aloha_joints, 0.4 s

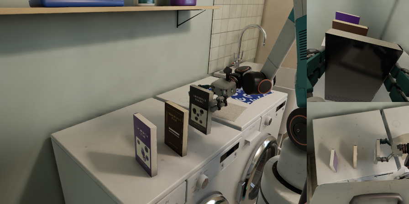R joints 33 21 156 74 110 -95, 423 19 148, 21 94 -26, 98 -22 -1, 111. Torso joints 19. Camera -45 719 495, 67 -63 -39, -69 -72 -1
[0.575, 0.364, 2.730, 1.294, 1.913, -1.660, 0.93, 0.019]

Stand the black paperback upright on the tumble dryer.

[0.579, 0.389, 2.756, 1.302, 1.929, -1.662, 0.83, 0.020]
